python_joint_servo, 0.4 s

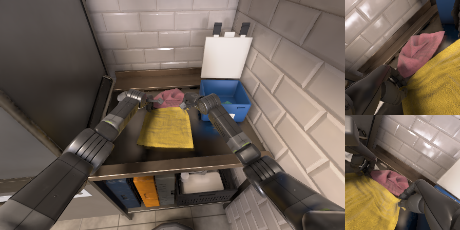R joints 39 16 -29 74 23 -48 18, 655 -135 923, 27 18 -95, 95 13 29, 0, tips 15 46 125, 23 54 127, 7 55 128, -12 47 121, -27 49 110. L joints 61 -3 -43 27 27 -40 13, 704 57 877, 9 -2 -100, -97 21 -10, 6, tips 16 -40 122, 21 -59 124, 4 -62 124, -13 -59 121, -28 -61 109. Torso joints 382. Base. Head -6 46. Camera 74 -9 1476, 69 -7 -72, -10 -100 0
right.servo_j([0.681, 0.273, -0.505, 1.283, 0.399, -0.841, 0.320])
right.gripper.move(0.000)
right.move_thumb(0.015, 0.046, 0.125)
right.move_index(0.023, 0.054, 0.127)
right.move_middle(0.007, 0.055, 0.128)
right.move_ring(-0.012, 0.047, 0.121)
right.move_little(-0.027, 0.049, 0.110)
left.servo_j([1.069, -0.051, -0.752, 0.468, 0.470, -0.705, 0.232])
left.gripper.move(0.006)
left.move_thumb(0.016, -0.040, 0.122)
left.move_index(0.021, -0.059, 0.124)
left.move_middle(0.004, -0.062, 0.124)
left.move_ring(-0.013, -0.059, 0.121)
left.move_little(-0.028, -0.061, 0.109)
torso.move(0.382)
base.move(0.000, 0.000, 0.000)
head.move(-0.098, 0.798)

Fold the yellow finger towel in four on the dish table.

right.move_thumb(0.020, 0.085, 0.103)
right.move_index(0.019, 0.030, 0.115)
right.move_middle(0.005, 0.039, 0.119)
right.move_little(-0.027, 0.050, 0.110)
left.servo_j([1.083, -0.030, -0.851, 0.478, 0.541, -0.703, 0.269])
left.gripper.move(0.001)
left.move_thumb(0.019, -0.066, 0.109)
left.move_index(0.020, -0.042, 0.118)
left.move_middle(0.004, -0.051, 0.121)
left.move_ring(-0.013, -0.056, 0.121)
left.move_little(-0.028, -0.058, 0.109)
head.move(-0.097, 0.799)
